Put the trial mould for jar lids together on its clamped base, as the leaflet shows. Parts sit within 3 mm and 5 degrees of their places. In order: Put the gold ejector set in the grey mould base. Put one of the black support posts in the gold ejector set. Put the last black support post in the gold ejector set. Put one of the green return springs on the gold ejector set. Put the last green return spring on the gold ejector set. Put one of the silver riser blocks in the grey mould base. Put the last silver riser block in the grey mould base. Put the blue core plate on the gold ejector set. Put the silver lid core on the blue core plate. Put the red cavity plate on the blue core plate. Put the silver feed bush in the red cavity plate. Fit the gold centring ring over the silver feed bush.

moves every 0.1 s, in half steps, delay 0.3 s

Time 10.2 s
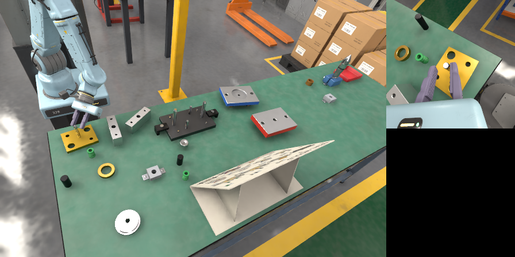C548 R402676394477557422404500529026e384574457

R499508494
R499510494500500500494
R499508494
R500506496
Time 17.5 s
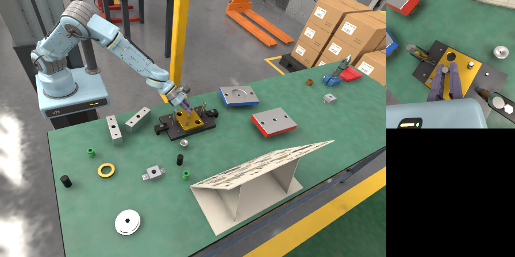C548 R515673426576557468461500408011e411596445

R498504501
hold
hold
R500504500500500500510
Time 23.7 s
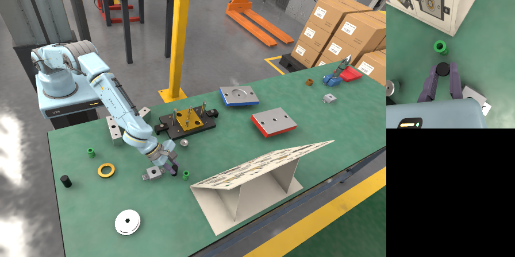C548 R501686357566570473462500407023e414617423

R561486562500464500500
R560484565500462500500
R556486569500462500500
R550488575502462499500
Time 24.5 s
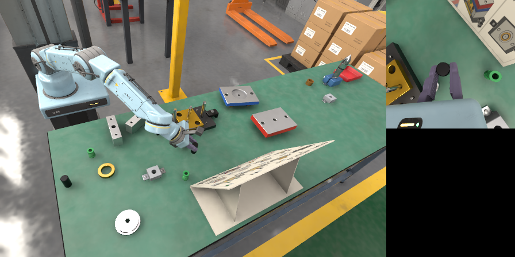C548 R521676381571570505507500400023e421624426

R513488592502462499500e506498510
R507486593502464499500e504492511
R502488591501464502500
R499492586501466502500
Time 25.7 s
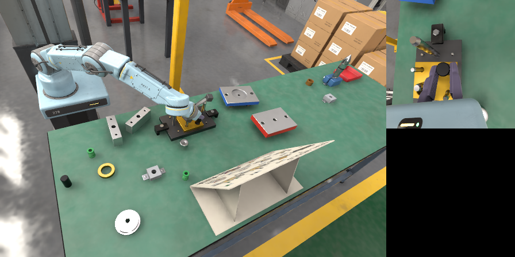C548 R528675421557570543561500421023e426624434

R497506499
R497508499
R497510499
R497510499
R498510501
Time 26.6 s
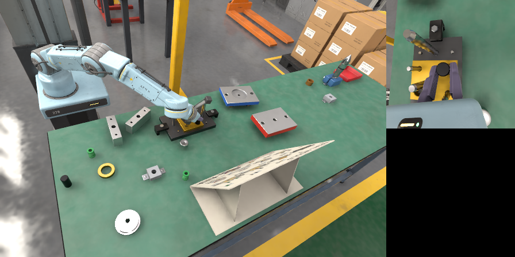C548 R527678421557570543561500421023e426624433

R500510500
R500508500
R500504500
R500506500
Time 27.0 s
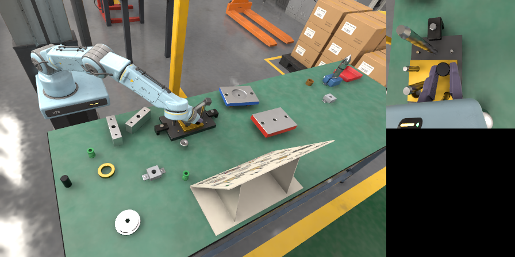C548 R527680421557570543561500421023e426625433

R500506500
R500508500
R500510500500500500500
hold
R500500500500500500500
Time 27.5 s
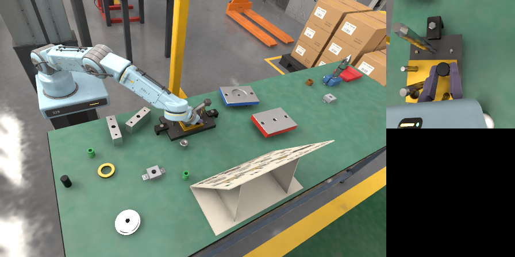C548 R527681421557570543561500421023e427626433

hold
hold
hold
hold
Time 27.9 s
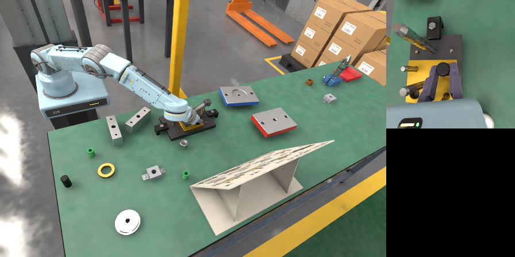C548 R527681421557569544561500421023e426625433

hold
R500500500500500500510
R500502500500500500506
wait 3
R494488494
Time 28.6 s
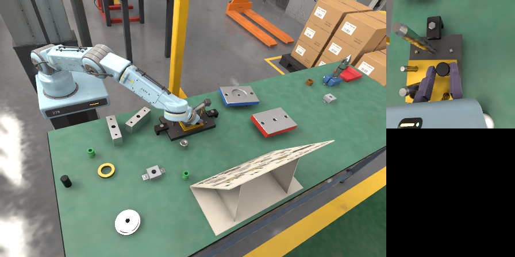C548 R527681421557570543561499421029e426625433

R485470486
R470458471500506500500
R453456455500512500500
R445468449501522497500
R438490441501530497500
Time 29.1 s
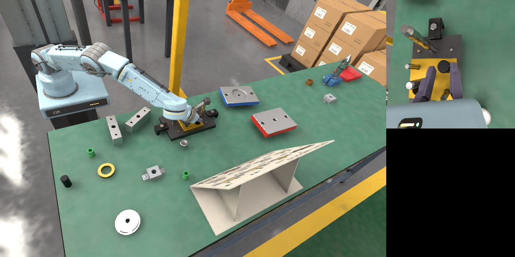C548 R525677420557570543560499420029e425624433

R436496440501534497500
R439500445501536497500
R435500443501538497500
R434500441501538497505
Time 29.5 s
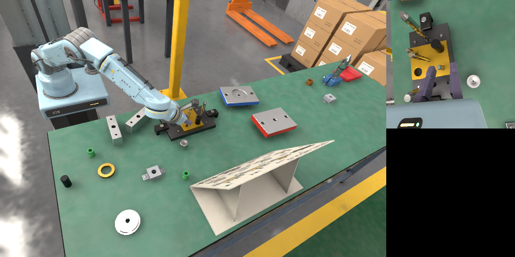C548 R513672408566569531544499410029e415610430

R435500443501536497500
R433500444501536497500
R428500442501538497500e441470486
R424500444501538497500
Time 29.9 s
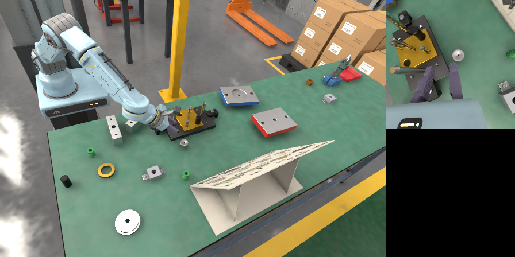C548 R499672395573567512517499401034e403600429

R422500445498538497500
R422500448498538497500
R433500456501530497500
R451502471502520499500
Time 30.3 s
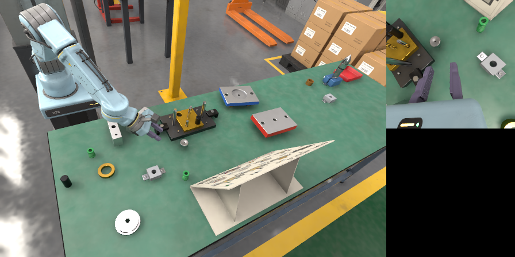C548 R483672383576565491488500401034e391593426

R467502482500514500500
R469502483500514500500
R468500481499514498500
R463498480497516499500
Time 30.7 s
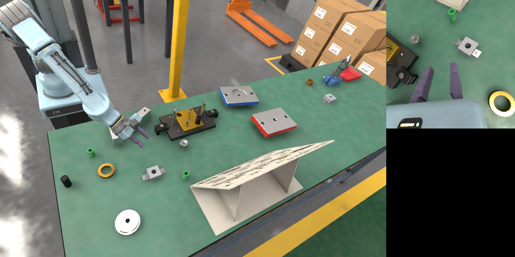C548 R470672375573564476468500405034e377591421

R442500467499526498500
R423500459498534497504
R411500457498538497500
R407500459499538498500
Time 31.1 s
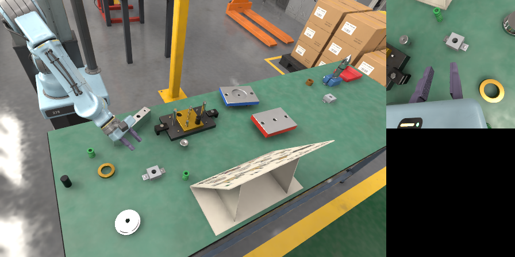C548 R462672370570563466457499410034e379587426

R406500462497538499500
R403500464496538498500
R405500467496538498500
R403502468497538499500e504494514
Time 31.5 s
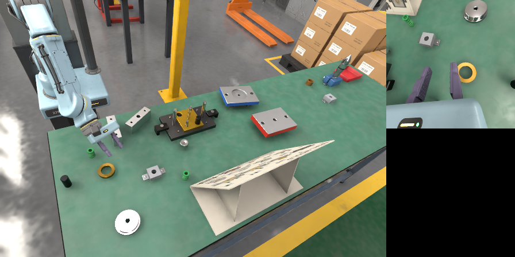C548 R443672361559561448434500425038e382582435

R404500470497538499500
R403502468497538499500
R413512469497536499500
R429522469499530498500
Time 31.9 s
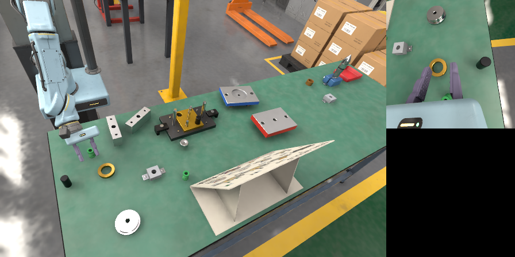C548 R422672354543559432416499446038e383580439

R462534474499518498500
R491536480
R504524491
hold
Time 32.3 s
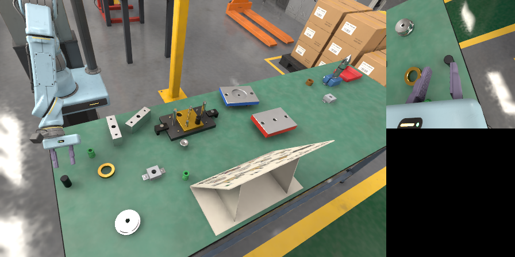C548 R404675347526557422405500468038e385582439

hold
hold
R500500500
hold
R502504496
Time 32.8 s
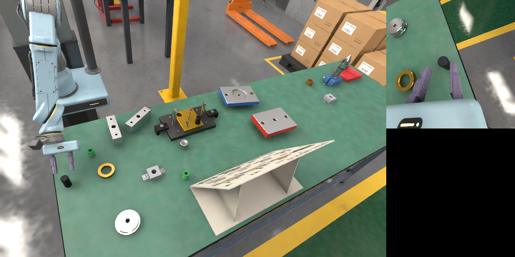C548 R404679345525557422405500469038e389585435

R504508495
R504510495501500502500
R504508495
R503508494
R503508494
R503508494
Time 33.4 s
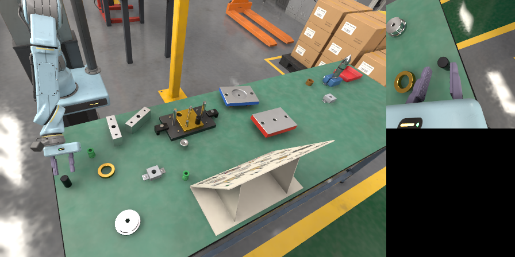C548 R405680344525557422405500469038e390586434

R504508495
R503508494
R503508494
R503508494
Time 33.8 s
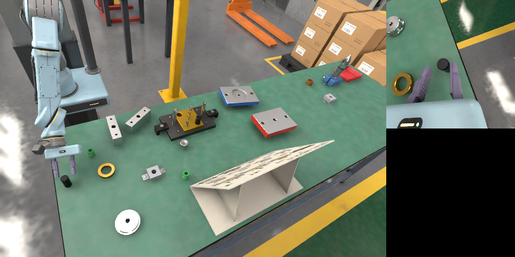C548 R406682343525558422405499469038e391588433

R503508494500500500494
R503508494
R503508494
hold
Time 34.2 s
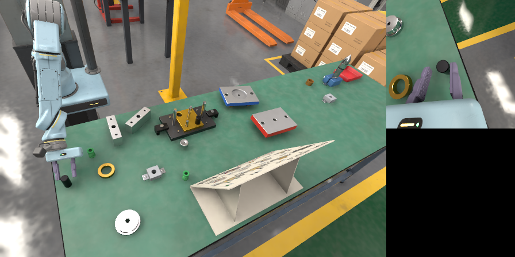C548 R406684342525558422405499469038e392590431

hold
R500500500500500500480
hold
hold
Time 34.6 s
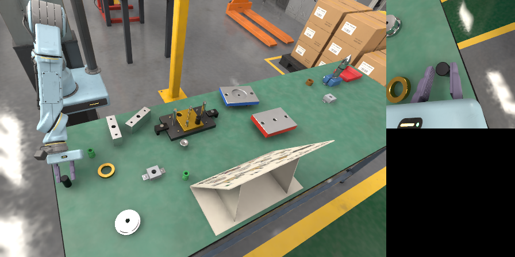C548 R407685340525558422405499469032e393591430

hold
hold
hold
R501478506
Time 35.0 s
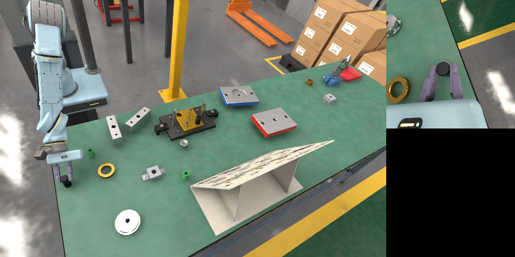C548 R407685340525558422405499469023e393591430

R505458516500496500500
R518454547500488500500e469458539
R529466575500482500500
R537468592500478500500
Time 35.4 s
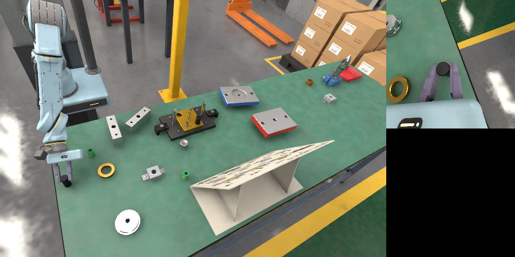C548 R407684341525558422405499469023e392590431

R539470595500476500500
R540472597500476500500
R542474598500476500500
R543478595502474499500
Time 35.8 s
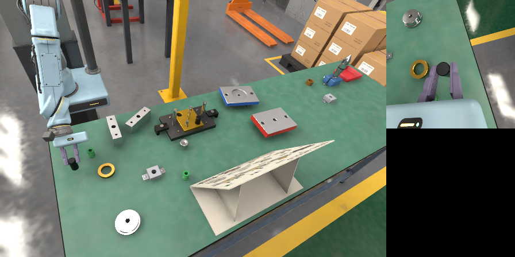C548 R413676355534558426409499458023e387581441

R549478597502472499500
R556482593500470500500
R562488587500470500500
R569494585500468500500
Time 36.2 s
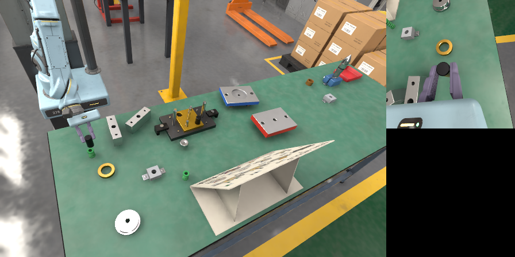C548 R421670376547558433419499442023e381573454

R576496581499466498500
R581500573500466500500
R585500567500468500500
R591500563500468500500
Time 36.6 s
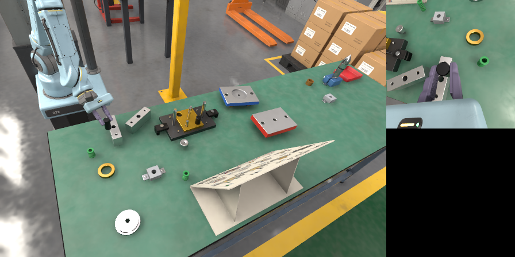C548 R434667395561558446434499425023e378570462

R595500556502470499500
R595500549502470499500e529516483
R596500546500472500500e532518479
R596502542500474500500e536522479
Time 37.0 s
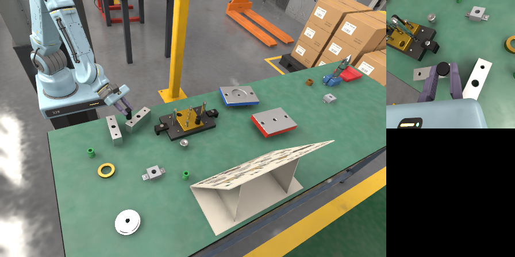C548 R453668410572558462454499411023e383571463

R597502541500474500500
R599504535500474500500
R599506531501478497500
R597510528501480497500
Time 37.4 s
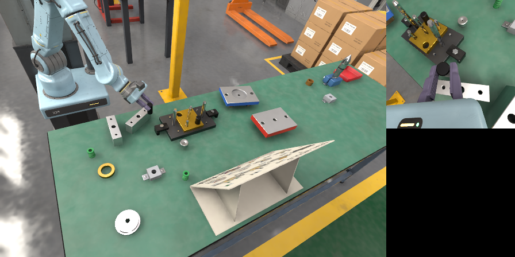C548 R474668421578558478473499404023e390575460

R587514524500482500500
R559522514500488500500
R529528506
R511520503
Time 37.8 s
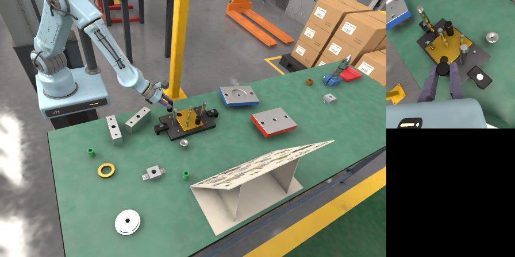C548 R496670428581558492490499400023e400583454

R502508499500498500500
hold
hold
hold
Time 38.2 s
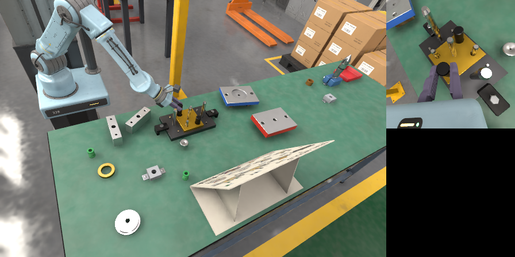C548 R504675431581558496496499400023e407589451

R501504502
R503508501501500497500
R503510501
R500510500
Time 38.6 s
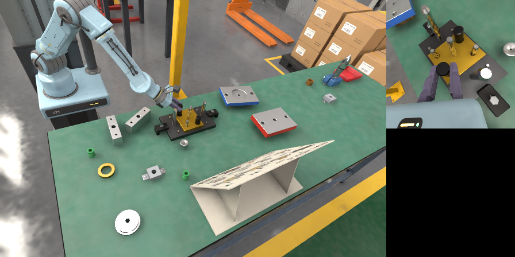C548 R504675430581558497497499400023e407589451

R498510501
R499510498
R499510498
R500510500
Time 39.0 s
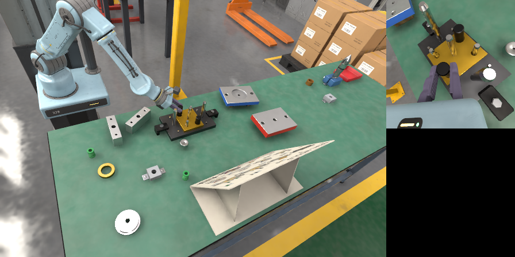C548 R505677430582557497497500400023e408590451

R500508500
R500508500
R500508500
R498508501
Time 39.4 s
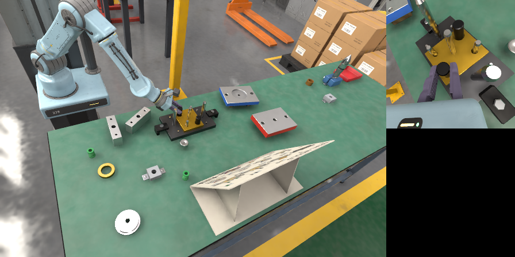C548 R505679430582557497497500400023e410591451

R500506500
R500510500
hold
R500500500500500500500
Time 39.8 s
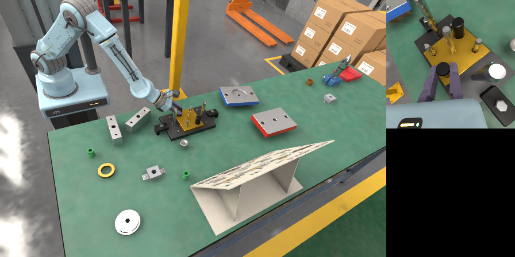C548 R505680430582557497497500400023e411592451

hold
hold
hold
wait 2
R500502500501500502510
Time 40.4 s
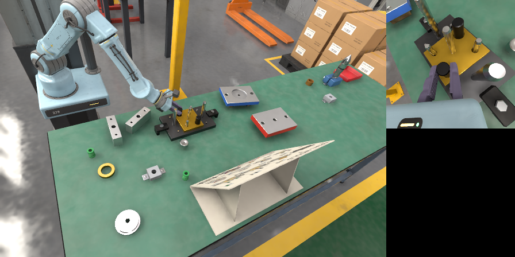C548 R505680430582557497497500400023e411592451

R500502500501500502507
hold
hold
R498496501
R486482499
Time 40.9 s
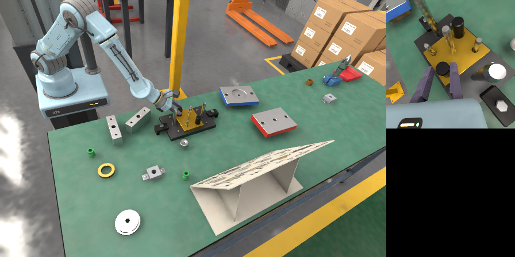C548 R505681430582557497497500400031e411592451

R467468496500502500500
R444462484499504498500
R428470472499508498500
R418484457500512500500
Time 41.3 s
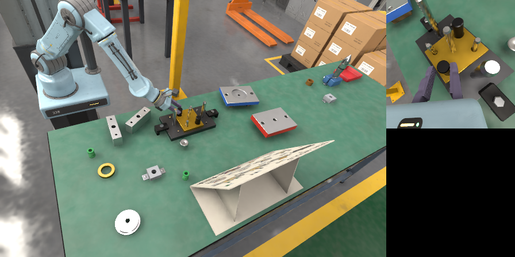C548 R502678430582557497497500400030e409590451

R411496445500516500500
R408504440499516498500
R406504441499516498509
R406504441499518498500
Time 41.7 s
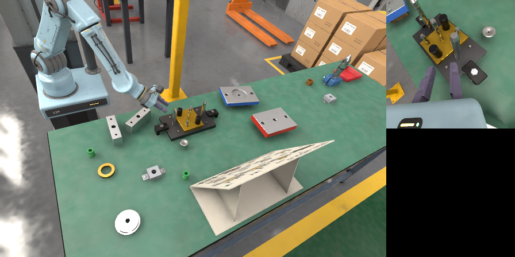C548 R486673423582557491489500401030e399582452

R408504440499518498506
R408504440499516498500
R408504440501516497500
R405504439501516497500
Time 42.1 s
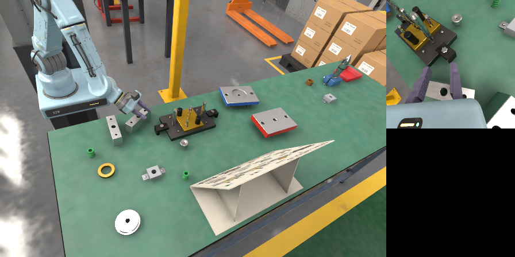C548 R466674410581555480477499403039e391578451

R409502442499516498500e461494476
R406502441499516498500
R405504439499518498500
R409504442499516498500
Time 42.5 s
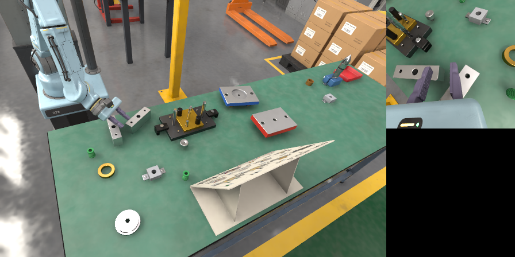C548 R446674397579554471465500406037e383577447

R409504442498516497500
R415512440498516497500
R430522446499514498503
R465530463
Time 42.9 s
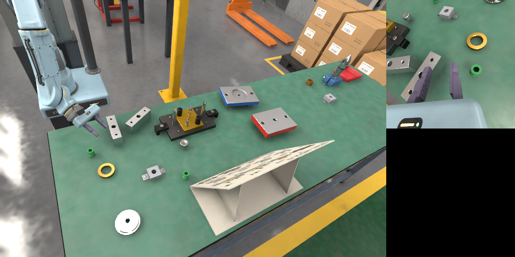C548 R425675384576552461454500411037e375576442

R498536480500504500500
R509524492
hold
R501500502
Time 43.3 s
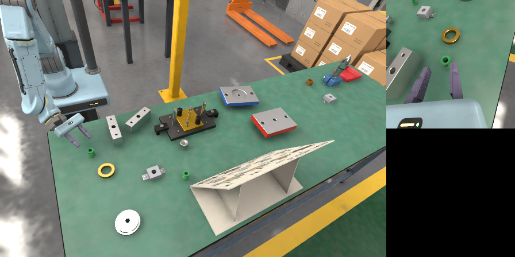C548 R413680374573551454447500415040e372579433

hold
hold
hold
R502502499
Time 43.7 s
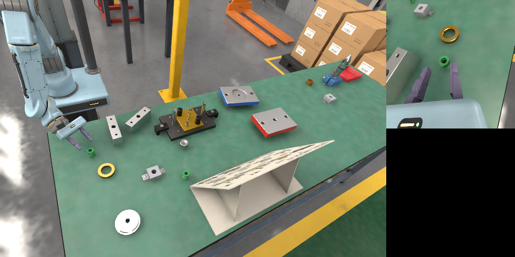C548 R414682374573551454446500416040e374582431

R503504498
R505506497
R505508497499500498500
R505508497
R505508497
R506506499500498500500
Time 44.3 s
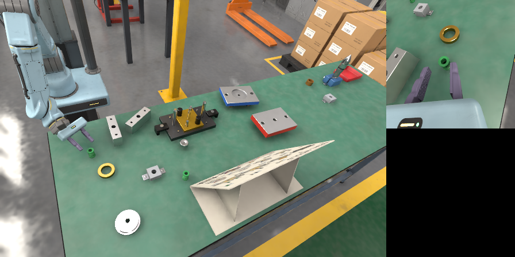C548 R415683374573551454446500416040e374582430

R507508496
R507508496499500498500
R506508499
R505508497
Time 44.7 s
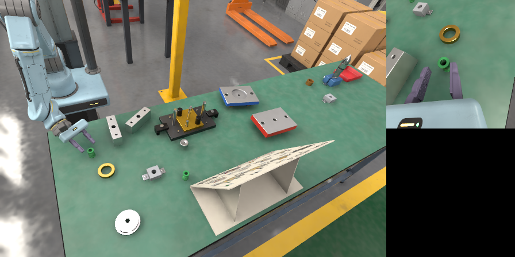C548 R416685373573550454447500415040e376584428

R505506497
R505506497
R505506497
R507508496
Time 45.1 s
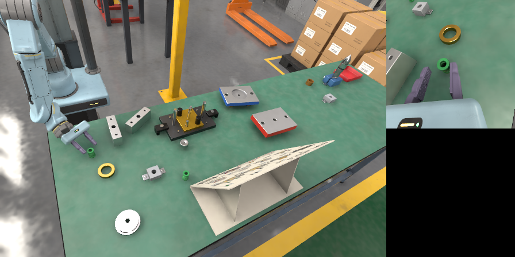C548 R418686372574549454447500415040e377586427

R508508498
R508508498500500500493
R505506497
R503504498
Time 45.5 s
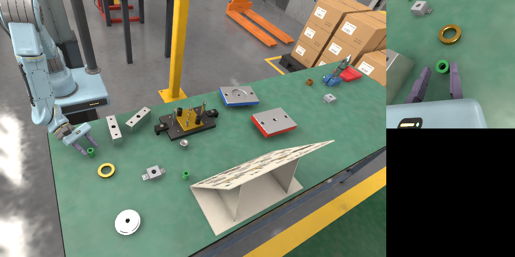C548 R419688372574549454447500415040e378587426

R502502499
hold
R500500500500500500480
hold
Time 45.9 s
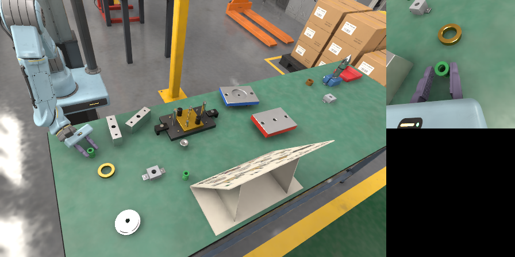C548 R420689371574549454447500415033e379588425

hold
hold
hold
hold
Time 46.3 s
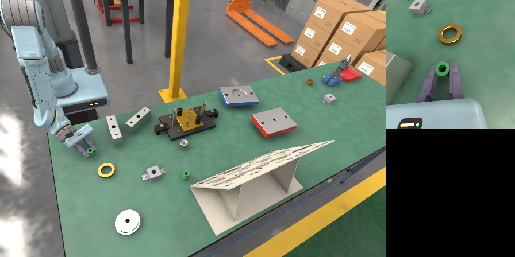C548 R420689371574549454447500415024e379588424

R507480500500498500500
R518460503500494500500
R551460512500482500500
R583474517500472500500
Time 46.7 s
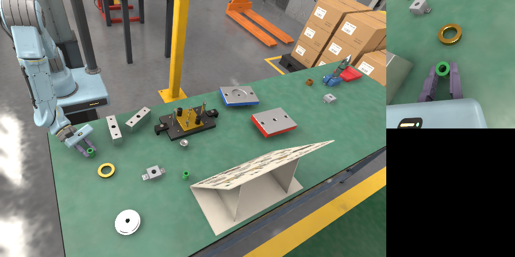C548 R420689371574549454447500415023e379588424

R599482519500466500500
R603482522500464500500
R602484525500464500500
R603482526500464500500
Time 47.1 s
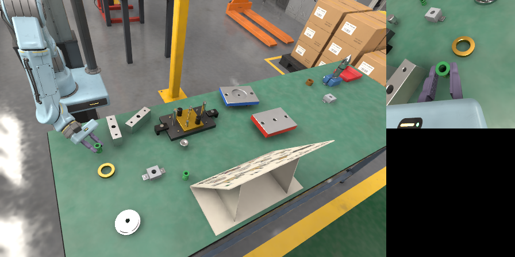C548 R431682373579549463458500409023e380585429

R598482529500466500500
R598482534500464500500
R595482537499464498500
R590484540499464498500
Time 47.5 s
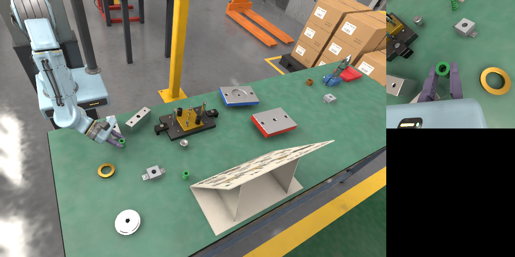C548 R453678378586550486484500401023e386588429

R587484542500464500500
R587482547500464500500
R581482548500464500500
R579482549500464500500
